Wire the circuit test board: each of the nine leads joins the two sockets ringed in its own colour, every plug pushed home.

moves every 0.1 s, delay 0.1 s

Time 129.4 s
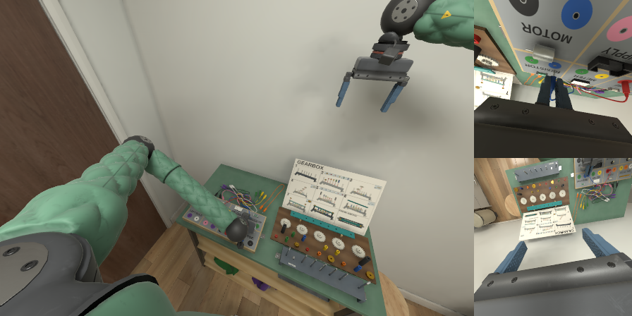C539 R595547368500600500406500535110e672512269 L515691359527572563408500540011e401591372

L499499497507500497500
L499500494513500495500e498524492
L499500495510500496500e495524490
L499501498e494515492
L499502499
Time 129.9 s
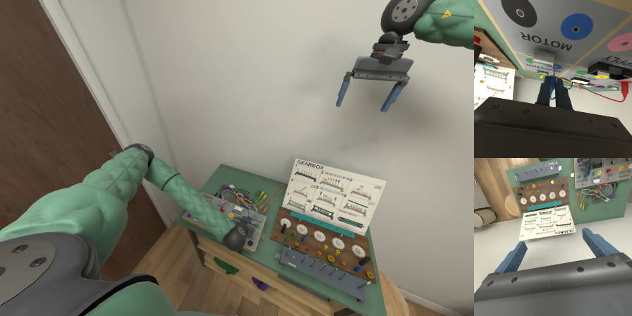C539 R595547368500600500406500535110e672511269 L515692358531562572408499540011e399600368

L499502499
L500504499
L500506499
L500507498
L499509499
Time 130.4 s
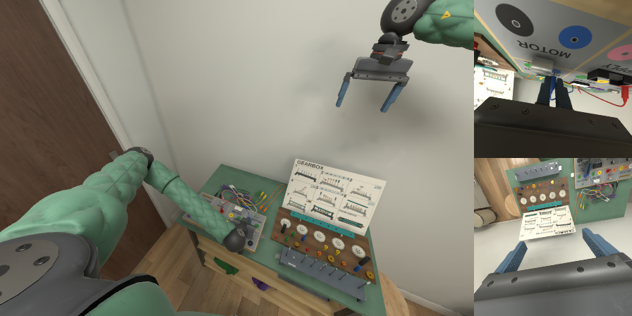C539 R595547368500600500406500535110e672512269 L515695358531562572408500540011e399602368

L499511499
L499514499e506504501
L499511500
L499507500499500501500
hold
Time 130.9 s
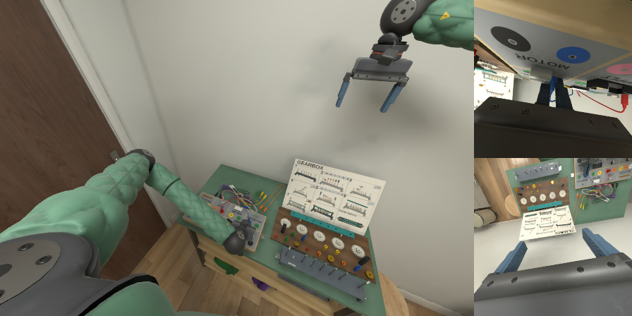C539 R596547369500600500406500535110e672512270 L516698358531561573408500540011e400604368

hold
L499503500
L499501499498501501510
L499500499499500501505
hold
hold
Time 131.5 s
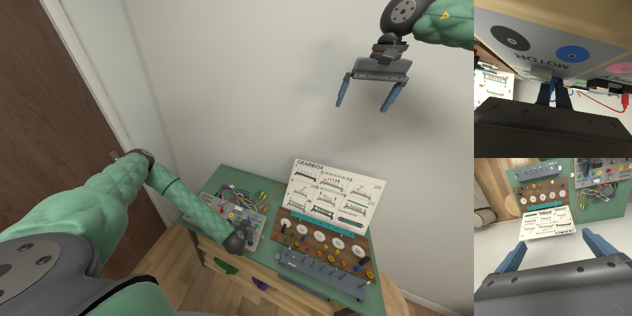C539 R595547369500600500406500535110e671512269 L515697358531561573408499540019e399604367

L499498498
L497489493
L495477488501502502500e497488504
L495472490505509510500e502480508
L497470496510516518500e500481507
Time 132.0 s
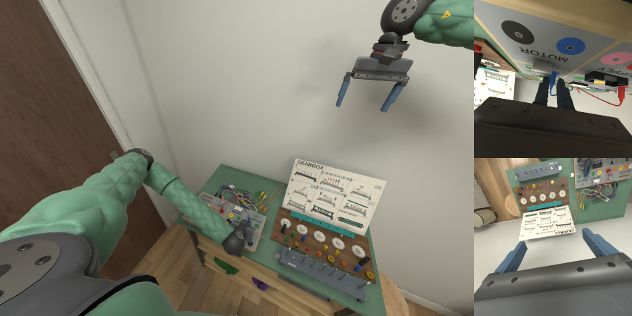C539 R595547368500600500406500535110e672511269 L514691354531562572410496542016e399599368

L501471503513520522500e501480507
L503473507513520522500e499482506
L506475512513520522500e503478508
L508478515514521523500e502480507
L510481519514521523500e500484504
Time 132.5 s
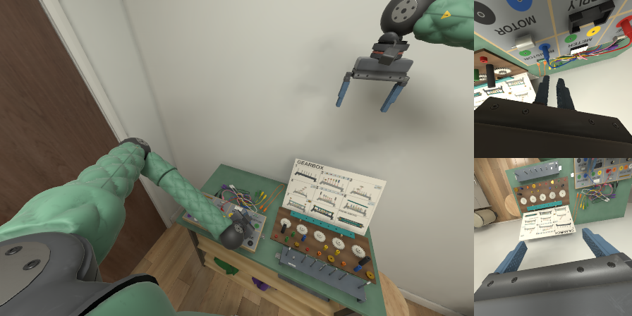C539 R595547368500600500406500535110e672512269 L515678357533558574437456563016e398591371

L510485521514520523500e502484505
L512487522514521523500e504483506
L513490522513521523500e506483506
L513493523513520522500e507484506
L513493523513520522500e507486505
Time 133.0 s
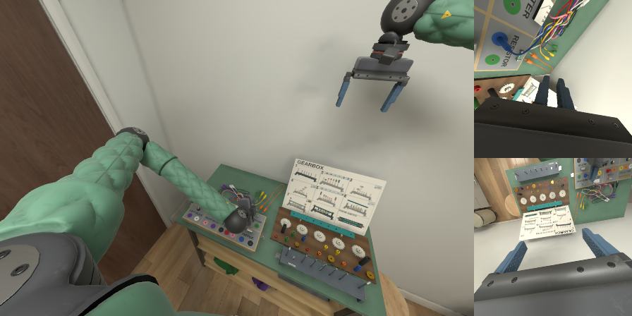C539 R595547368500600500406500535110e672511269 L521671369538555574491422562016e399582374

L514495523514521523500e505490504
L514497523514521523500e510487506
L514499523513520523500e511489506
L514500523513520523500e509494504
L514503522514521523500e510496504
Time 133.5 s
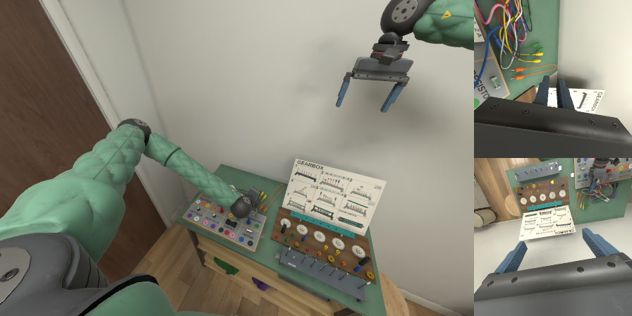C539 R595547368500600500406500535110e672512269 L529670383543554572546418534016e402575376

L513505521513521522500e512497504
L514508520513521523500e518492507
L513510518513520522500e521494507
L512514517514521523500e518501505
L510518514513520523500e513512502
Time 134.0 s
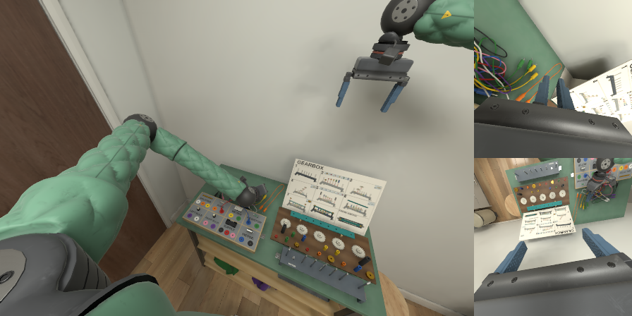C539 R595547368500600500406500535110e671511268 L537675396547557568584448485016e410572379

L508521511514521523500e515513502
L506524507513521522500e516512502
L504527504513519521500e518513502
L502530502511516518500e518517501
L501532500506510511500e515522499
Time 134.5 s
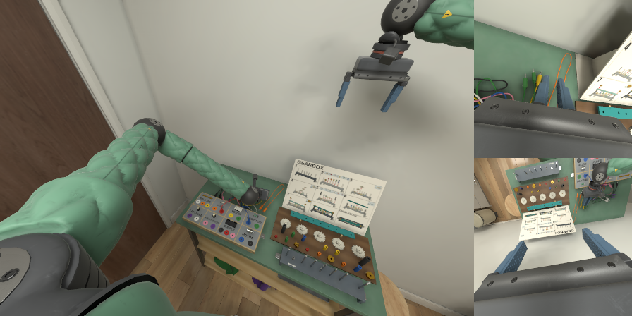C539 R595547368500600500406500535110e671511268 L541687401547560564585489448016e415577379

L500528500
L499516499
hold
L499499499500500500500
hold
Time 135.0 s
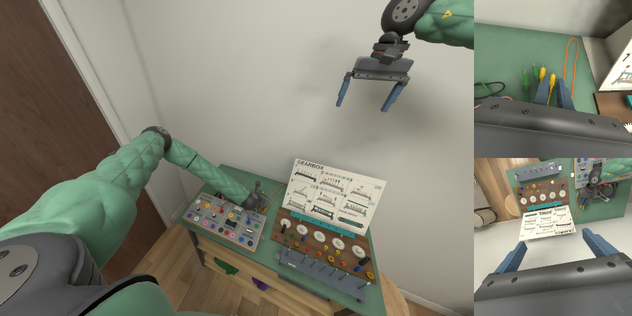C539 R595547368500600500406500535110e671511268 L541698401547562563581500441016e418584378

hold
hold
L502503502
L505506504
L506509504
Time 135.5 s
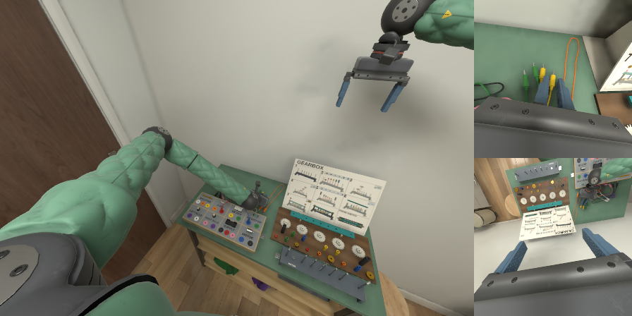C539 R595547368500600500406500535110e671511268 L542700402547562563581500441016e419585379

L506510504
L503508503
L500506501500500500484
L499503499
hold
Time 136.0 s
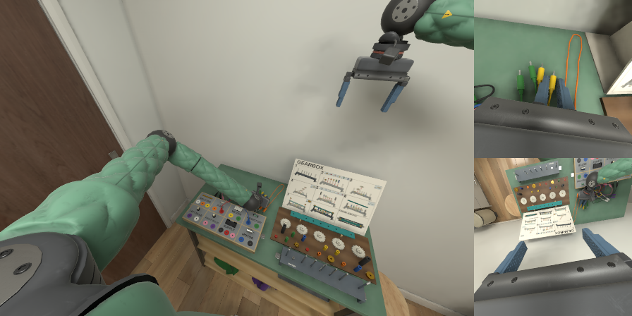C539 R595547368500600500406500535110e671511268 L544704404547562563581500441011e422589378

L500500499
L500498498
L499487497
L496472496500499499500
L493463496496492493500e485488500
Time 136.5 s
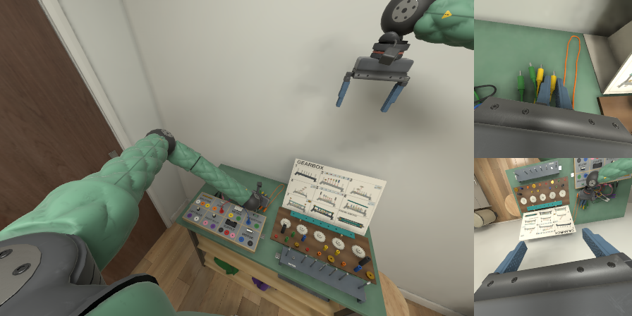C539 R595547368500600500406500535110e671511268 L544701403547562563581500441011e421588378

L490460496492484486500e478496496
L486463496490479481500e472506492
L482466496489477479500
L477470495488475479500
L473474495487475479500
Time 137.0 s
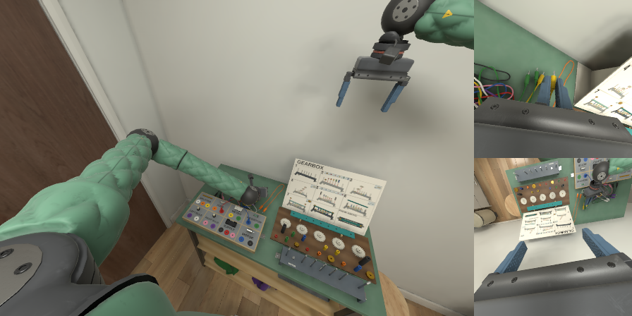C539 R595547368500600500406500535110e671511268 L537681402542560568590466474011e406586375

L470479494488476479500
L468483493489477479500e468511483
L465486492488476479500
L465489492488476479500
L464492491488476479500
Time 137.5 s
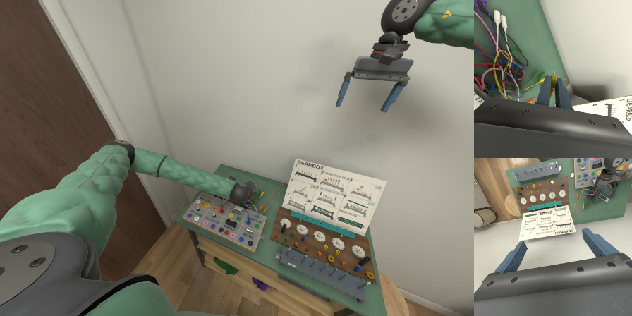C539 R595547368500600500406500535110e672511268 L520672398534561572570433524011e386592365

L464493491488476479500
L464495492488476479500
L465496491488476479500e473503480
L464497491488475479500e474500480
L465498491488476480500e475499480
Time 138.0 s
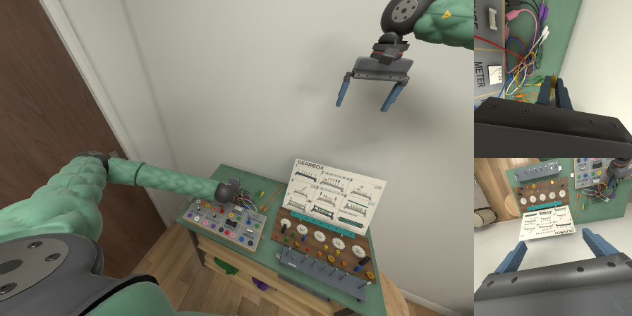C539 R595547368500600500406500535110e672512269 L500669394526565571519424563011e367595352

L465500490487476480500
L465501490487476479500
L466501490488476479500
L465502490488476479500
L467503491488477480500
